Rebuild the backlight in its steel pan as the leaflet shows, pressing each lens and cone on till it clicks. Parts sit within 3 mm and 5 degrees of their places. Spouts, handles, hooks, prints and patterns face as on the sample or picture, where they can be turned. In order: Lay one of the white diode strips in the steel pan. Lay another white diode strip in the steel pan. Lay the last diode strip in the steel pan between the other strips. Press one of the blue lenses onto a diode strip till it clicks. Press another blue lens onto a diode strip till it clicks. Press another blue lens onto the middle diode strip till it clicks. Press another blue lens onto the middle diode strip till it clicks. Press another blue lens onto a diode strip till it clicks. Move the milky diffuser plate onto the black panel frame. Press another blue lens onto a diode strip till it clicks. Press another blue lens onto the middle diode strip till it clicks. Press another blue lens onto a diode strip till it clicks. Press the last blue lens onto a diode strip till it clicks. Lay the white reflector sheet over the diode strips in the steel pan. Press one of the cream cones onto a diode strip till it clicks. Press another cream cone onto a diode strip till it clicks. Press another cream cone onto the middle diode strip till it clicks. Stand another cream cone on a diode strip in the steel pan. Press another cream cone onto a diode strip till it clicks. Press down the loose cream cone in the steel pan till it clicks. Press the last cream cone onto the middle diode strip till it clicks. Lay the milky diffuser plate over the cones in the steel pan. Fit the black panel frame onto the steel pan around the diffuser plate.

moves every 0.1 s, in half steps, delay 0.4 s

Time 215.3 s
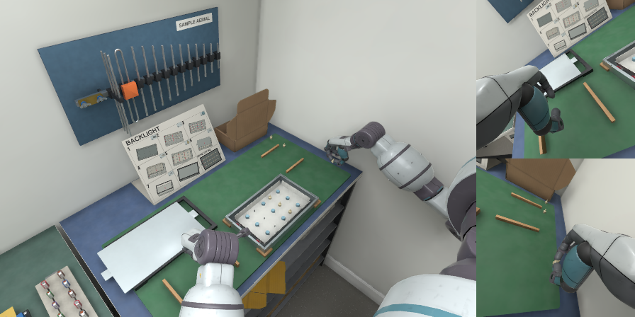C541 R611721500500600500459500591000t524543633i527570636m509554582e696700395 L473710370500600500571500430016t524467633i526416635m508445593e491696243

R419500429500506500500
R419500429500506500500
R419500429498506500500
R419500429498506500500
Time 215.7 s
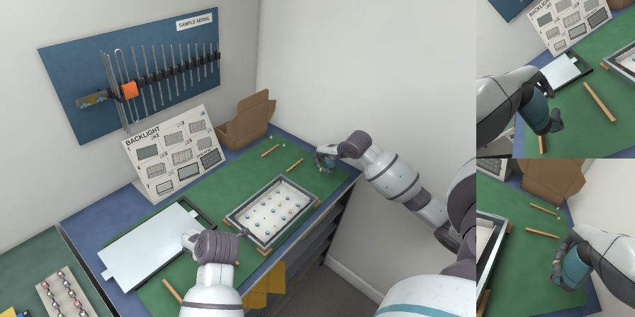C541 R594721484500600500464500593000t524543633i527570636m509555579e686707391 L473710370500600500571500430016t524467633i526416635m508445593e490696243

R419500429500506500500
R419502429500506500500
R419500429498506500500e430518485
R419498429498506500500
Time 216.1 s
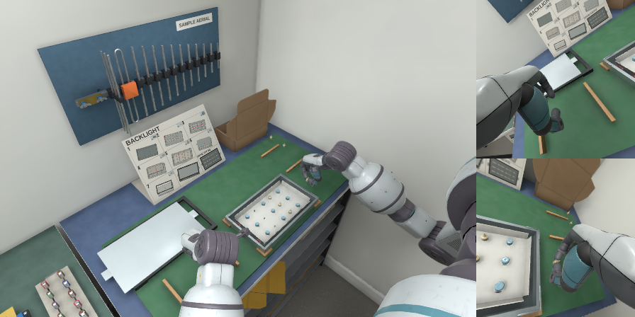C541 R576721468500600500469500595000t524543633i527570636m509555579e673714387 L473710370500600500571500430016t524467633i526416635m508445593e491696243

R420498431500506500500
R421502429500506500500
R422502431500506500500
R424504434498506500500e430508477
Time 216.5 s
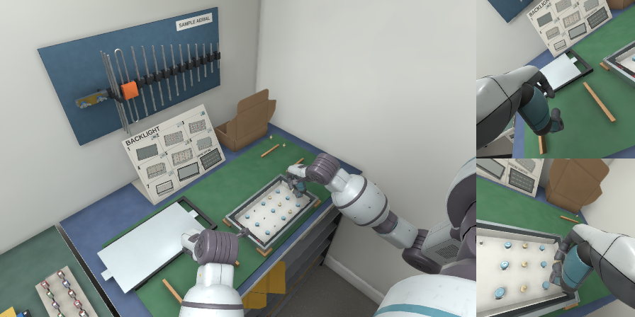C541 R558721452500600500474500597000t524543633i527570636m509555579e658719383 L472710370500600500571500430016t524467633i526416635m508445593e491696243

R432510440498506500500e441506479
R446516452500504500500
R470526472
R490528491
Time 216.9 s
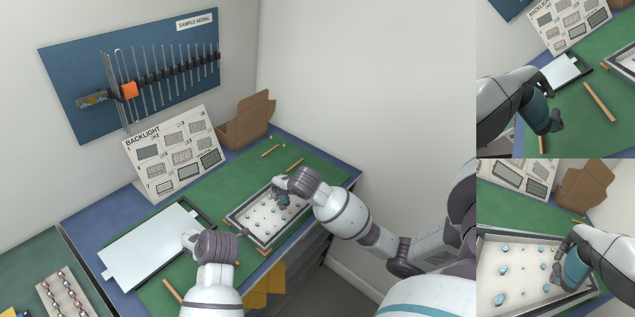C541 R541721437500600500479500598000t524543633i527570636m509555579e642722377 L472710370500600500571500430016t524467633i526416635m508445593e491696243

R500520500
hold
R500500500
hold
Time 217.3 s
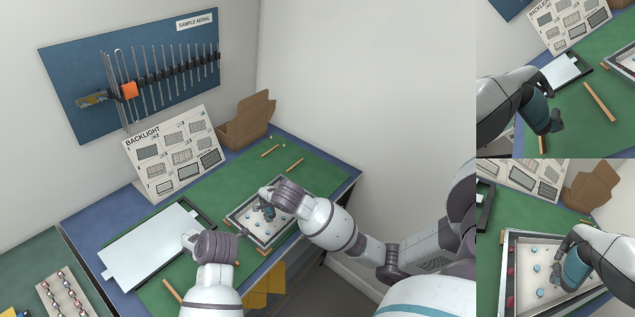C541 R529724426500600500482500598000t524543633i527570636m509555579e632723372 L472710370500600500571500430016t524467633i526416635m508445593e491696243

hold
hold
hold
hold
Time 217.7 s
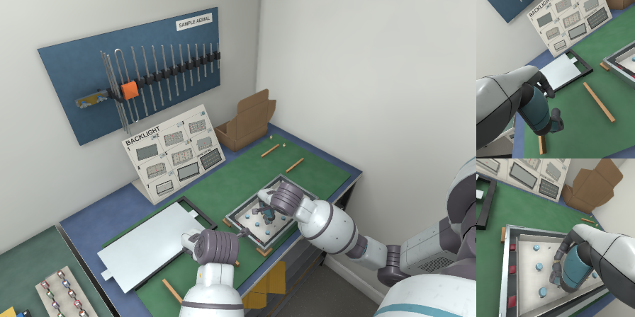C541 R529727426500600500482500598000t524543633i527570636m509555579e633723371 L473710370500600500571500430016t524467633i526416635m508445593e491696243

R500498500
hold
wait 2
R501508504
R502514507
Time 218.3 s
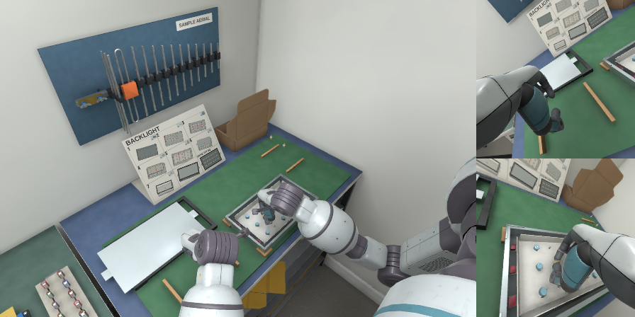C541 R529727426500600500482500598000t524543633i527570636m509555579e633723371 L472710370500600500571500430016t524467633i526416635m508445593e491696243

R503516505
R502514500t503508497i502492495m500501500
R500510500
hold
hold
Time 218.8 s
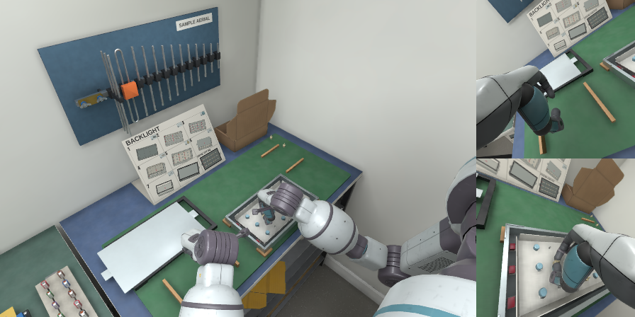C541 R529728427500600500482500598000t524543633i527570636m509555579e634723371 L472710370500600500571500430016t524467633i526416635m508445593e491696243

hold
R500508500t501510497i501491495e508498510
R500512500t502516493i502485491m500500501e514496520
R502518500t503519491i504482489e517494523
